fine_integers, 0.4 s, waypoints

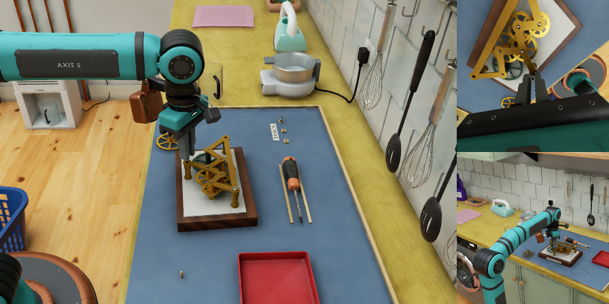R 595 44 118, 0 0 -100, -56 -83 0, 10. Camera 654 -714 694, 3 79 -61, 100 -4 1
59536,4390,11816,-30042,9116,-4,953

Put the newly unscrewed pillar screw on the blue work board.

65942,10105,13659,-26349,17104,-2,670
